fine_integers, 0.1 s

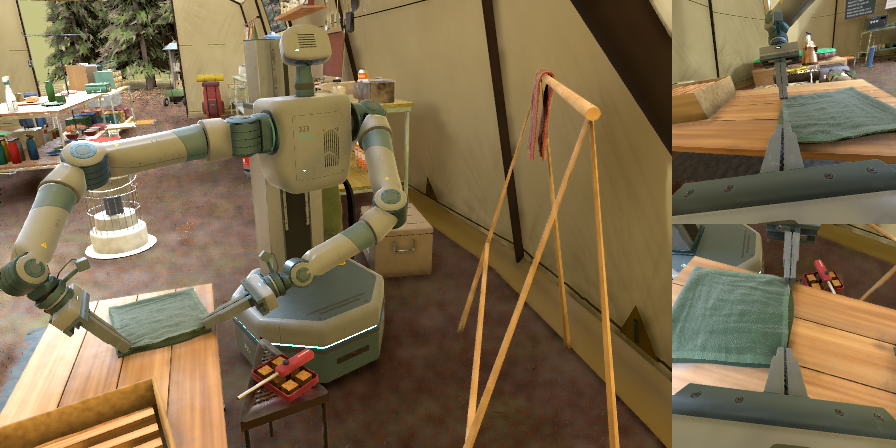R 358 -702 478, 10 56 -82, 99 -17 0, 2. L 382 -511 477, -9 -96 -26, -100 9 0, 2. Camera 1395 -799 1084, -78 52 -34, 57 82 -4
35799,-70178,47795,-20487,-17207,-6437,221,38186,-51089,47700,13228,-14522,10157,237

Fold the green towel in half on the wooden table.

36082,-70214,47730,-20488,-17184,-6443,1621,38391,-51090,47663,13230,-14526,10156,1637
